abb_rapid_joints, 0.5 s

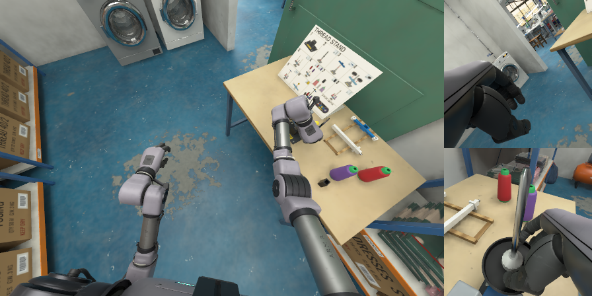R joints 48 -5 44 -44 -104 147, 622 -355 111, 34 -30 -89, -75 -66 -6, 23, tips 15 20 124, 23 72 125, 5 45 64, -12 42 57, -28 39 52. L joints -22 2 137 -5 -53 5, 409 291 120, 43 6 -90, -90 -4 -43, 25, tips 15 -27 124, 22 -67 125, 5 -67 125, -11 -40 66, -27 -38 59. Torso joints 369. Base. Head 9 67. Camera 218 9 739, 39 6 -92, 16 -99 0
T_ROB_R: MoveAbsJ [47.9,-5.2,43.7,-43.7,-104.2,146.5], vmax, fine, tool0;
T_ROB_R: g_MoveTo 22.7;
T_ROB_R: Set_thumb [15.0,20.4,123.9];
T_ROB_R: Set_index [22.7,71.7,125.5];
T_ROB_R: Set_middle [5.0,44.6,64.2];
T_ROB_R: Set_ring [-11.7,42.3,57.0];
T_ROB_R: Set_little [-27.6,39.5,52.2];
T_ROB_L: MoveAbsJ [-22.0,2.1,137.0,-4.8,-53.0,5.0], vmax, fine, tool0;
T_ROB_L: g_MoveTo 24.7;
T_ROB_L: Set_thumb [14.5,-27.0,124.2];
T_ROB_L: Set_index [22.2,-66.8,125.3];
T_ROB_L: Set_middle [5.0,-66.5,125.4];
T_ROB_L: Set_ring [-11.3,-40.2,66.2];
T_ROB_L: Set_little [-27.0,-37.6,59.2];
Set_torso [369.2];
Set_base [0.0,0.0,0.0];
Set_head [9.2,66.6];

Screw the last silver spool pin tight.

T_ROB_R: MoveAbsJ [37.8,-4.9,62.7,-45.7,-96.9,125.1], vmax, fine, tool0;
T_ROB_R: g_MoveTo 24.1;
T_ROB_R: Set_thumb [15.0,19.2,123.9];
T_ROB_R: Set_index [22.5,73.3,125.8];
T_ROB_R: Set_middle [5.0,43.1,73.5];
T_ROB_R: Set_ring [-11.5,39.8,65.6];
T_ROB_R: Set_little [-27.4,37.7,59.3];
T_ROB_L: MoveAbsJ [-22.0,2.0,137.0,-4.8,-53.0,4.9], vmax, fine, tool0;
T_ROB_L: g_MoveTo 24.5;
T_ROB_L: Set_thumb [14.6,-26.9,124.2];
T_ROB_L: Set_index [21.9,-66.8,125.3];
T_ROB_L: Set_middle [5.0,-66.6,125.3];
T_ROB_L: Set_ring [-11.6,-40.8,65.6];
T_ROB_L: Set_little [-27.1,-37.5,59.3];
Set_base [0.0,0.1,0.0];
